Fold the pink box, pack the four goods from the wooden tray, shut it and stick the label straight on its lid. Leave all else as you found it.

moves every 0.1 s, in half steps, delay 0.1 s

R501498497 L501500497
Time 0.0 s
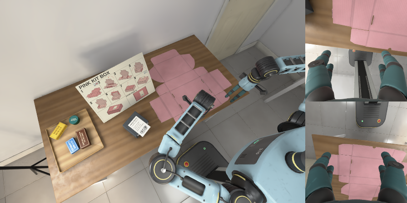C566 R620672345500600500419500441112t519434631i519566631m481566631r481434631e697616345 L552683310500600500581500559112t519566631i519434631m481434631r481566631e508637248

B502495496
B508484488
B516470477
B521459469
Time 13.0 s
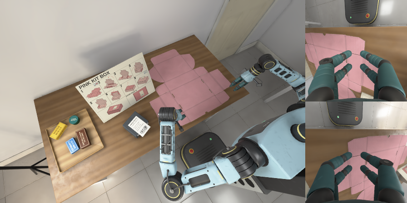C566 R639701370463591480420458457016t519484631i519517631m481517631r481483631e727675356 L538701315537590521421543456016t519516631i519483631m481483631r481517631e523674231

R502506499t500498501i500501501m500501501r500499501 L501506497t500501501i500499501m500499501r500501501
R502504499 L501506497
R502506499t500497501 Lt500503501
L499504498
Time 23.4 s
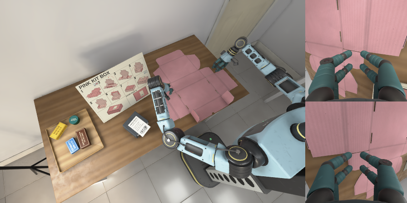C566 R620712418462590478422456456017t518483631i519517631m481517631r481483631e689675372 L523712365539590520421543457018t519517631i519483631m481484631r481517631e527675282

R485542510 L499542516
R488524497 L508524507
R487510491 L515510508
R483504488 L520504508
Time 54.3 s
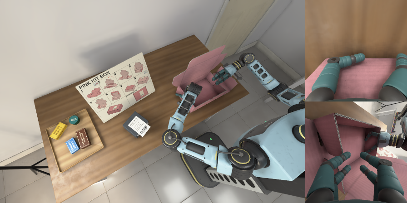C566 R608700382429558461450419471022t519479632i519517631m481517631r481477633e702693356 L559723348502600503451498587064t519591616i519510615m481504619r481591616e524673278

R487460495t500495500r500490500 L490528494489500510500m500507495r500499501
R490448498t500499500r500499500 L486522489487500515500m500501499r500501499
R498440501503494501500t499508498r500514499 L483516488486498518500m500498501r500503497e505492520
R512442506508486498500t499511498r500519498 L483512488486498518500m500496503r500504496
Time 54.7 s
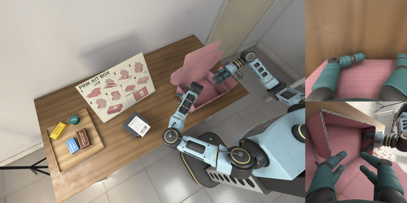C566 R607694381429558460450418472029t520471634i519517631m481517631r481463634e700692358 L558723347497600500452498587065t519591616i519510616m481513614r481590617e525673280

R534462515523466493500t499510498r500517498 L483510488486498518500m500493505
R556486524539444490500r500511498 L486510489487498515500m500492506r500504496
R572504530551428486500e507432546 Lm500491505r500501498
R580514532557420484500e525412548 Lm500491506r500500499
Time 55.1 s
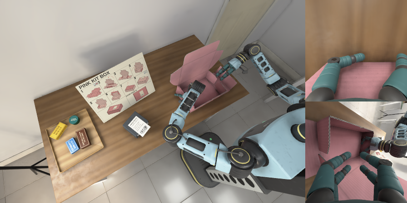C566 R611687383437564456453424455019t519482632i519517631m481517631r481480632e698687363 L556723347487599495451499587065t519591616i519510616m481510615r481592615e525671283

R583518533558418483500e540398545 L496512491495500503500
R585520534558418483500e543402535
R587522533558418483500e542414522 L497512493
R589522532558418483500e543428510 Lm500504498r500499501
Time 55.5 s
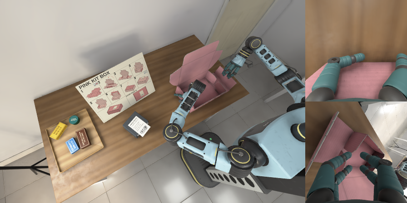C566 R625691388464583458477448418018t519483631i519517631m481517631r481483631e704672371 L556723346485599493451499587065t519591616i519510616m481508617r481590616e526671283

R588522531558418483500e547444500 Lm500506497r500497504
R588522531558418483500e549458492 Lm500508496r500496505
R586522530558418483500e557468484 Lm500508496
R577522527554424483500 Lr500499501
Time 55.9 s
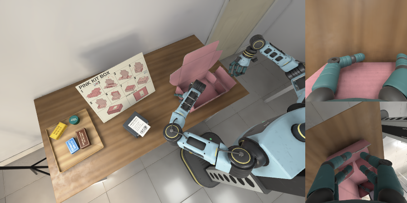C566 R641695394488597477516479404018t519483631i519517631m481517631r481483631e712661371 L556723346485599493451499587065t519591616i519510616m481510616r481590617e526670284

R555514518539446488500 Lm500504497r500504497
R529508508521470492500
R510502502
hold
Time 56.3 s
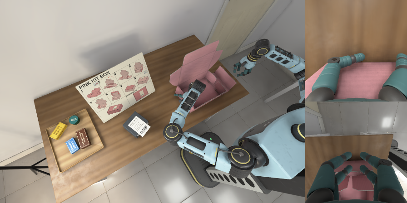C566 R651698399499600499548500412018t519483631i519517631m481517631r481483631e720658368 L556723346485599492451499587065t519591616i519510616m481514614r481591617e526671284

hold
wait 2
Lm500495502r500503497
R495502498 Lm500493502r500504496
Lm500494501
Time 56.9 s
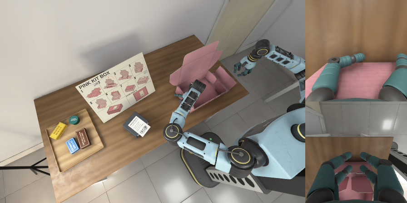C566 R652698399500600500549500413018t519483631i519517631m481517631r481483631e720658368 L556723346485599492451499587065t519591616i519510616m481513614r481593615e526671284

Lm500493501
Lm500493503
Lm500493505
hold
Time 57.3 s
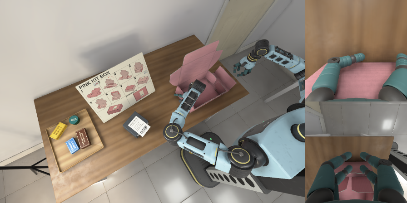C566 R651698399500600500549500413018t519483631i519517631m481517631r481483631e720658368 L555723346485599493451499587065t519591616i519510616m481508614r481595612e526671284

hold
Rt499484500i500486495m500486495r500491500
Rt499476502r500485502
Rt500473502i500486495m500486495r500485502
Rt500473499i500487494m500487494r500485502
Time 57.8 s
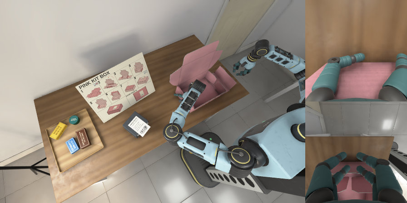C566 R651698399500600500549500413024t518466633i519506628m481506628r481474632e720658368 L556723346485599493451499587065t519591616i519510616m481508615r481595612e526671284

Rt500473495i500489493m500488493r500485500
Rt500473493i500491494r500485500
Rt500475491i500494495m500494495r500485499
Rt500481492i500495495m500496495r500485498
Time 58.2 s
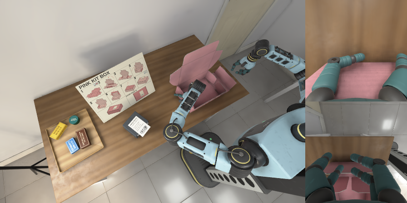C566 R651698399500600500549500413045t518433629i519495621m481494621r481458633e720658368 L556723346485599493451499587065t519591616i519510616m481508615r481595612e526671284

Rt500485492i500496495r500485497
Rt500489493m500497496r500485496
Rt500491495r500485496
Rt500493496r500485495
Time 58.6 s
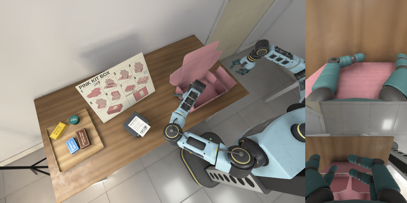C566 R651698399500600500549500413060t518414619i519490616m481491617r481441630e720658368 L556723346485599493451499587065t519591616i519510616m481508615r481595612e526671284

Rt500495496r500486494
Rt500498498r500488495
R499504498t500499499r500491496 L497514493
R499516498r500494498 L497518493
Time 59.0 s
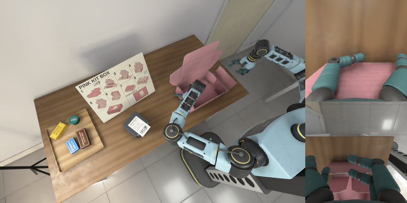C566 R651698399500600500549500413066t518409615i519490616m481490616r481426625e720658368 L556723346485599493451499587065t519591616i519510616m481508615r481595612e526671284

R499532498501500497500r500494498 L497522493
R499544498503500496500r500495498 L497526493
R496552497r500494497 L497528493
R496558497503500496500r500494496 L496528491m500505500r500498502
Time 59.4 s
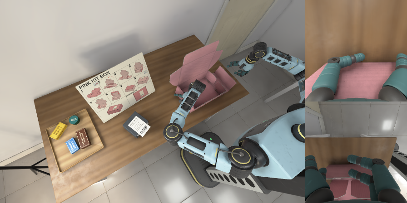C566 R652703399501600501549500413066t518408615i519490616m481490616r481419622e720660368 L556723346485599493451499587065t519591616i519510616m481507616r481595612e526671284

R495560498503500496500r500494496 L496528491
R495562498503500496500r500495497 L497528493497500499500m500506500
R489560496503500496500r500496498 L497528493498500496500m500506499
R484558490503500496500r500496498 L497530495500500496500m500505498r500498502
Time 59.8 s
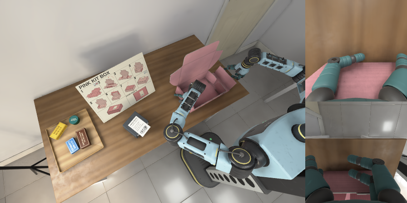C566 R651713398503600502549500413066t518408615i519490616m481490616r481412618e719662367 L556723346485599493451499587065t519591616i519510616m481511617r481594614e526671284

R476552487503500496500r500496497 L497528495500500496500m500503497
R470546484503500496500 L499528494499500494500m500499498r500499501
R470538484503500496500 L500524496501500493500m500497500
R471528485r500499499 L503520496501500493500m500496501r500501499
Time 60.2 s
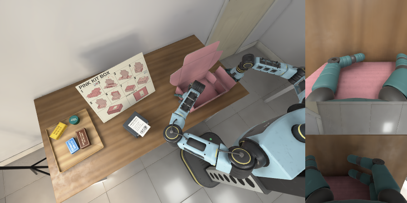C566 R648722397505600503549500413066t518408615i519490616m481490616r481408616e717666367 L556724347488599495451499587065t519591616i519510616m481514614r481592615e526671283

R473518486r500499499 L505516497503500492500
R472510484r500499499 L508514498502500490500
R477506485 L506512499
R483502488r500499499 L505512497499500494500
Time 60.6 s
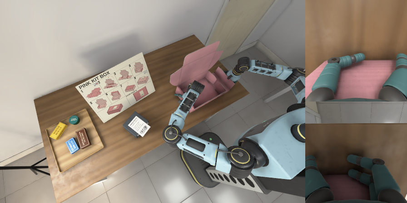C566 R643725394505600503549500413066t518408615i519490616m481489615r481407615e713669368 L557724347492600497451499587065t519591616i519510616m481510615r481593614e525672282

R490496494m500502501 L503512496t499502499
R493488495498500501500m500503502r500497497 Lt499501500i500500499
R490478494495500504500m500504503 Lt499499502
R489468492494500510500
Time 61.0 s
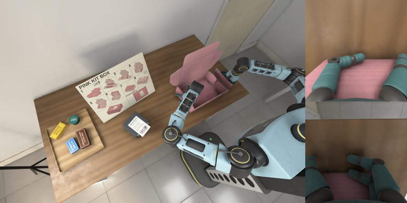C566 R642724394505600503548500412066t518408615i519490616m481490615r481406614e712669369 L558724347494600498451499587066t518593615i519510616m481510615r481593614e525672281

R484458490492498515500m500504503 Lt500499501
R480450485490498520500m500502502r500501500 Lt501501499
R471444481486498527500m500501501r500501501 Li500500501
R459442475481498534500m500500501r500503503
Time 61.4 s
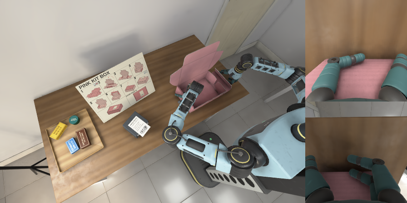C566 R641718393497600498548500412066t518408615i519490616m481491616r481405612e714667368 L558724347494600498451499587065t518591616i519510615m481510615r481593614e525672281

R448446472477498540500m500499501
R440452467473498546500m500499501
R439462465472500552500m500500502
R439472465468500553500m500502503
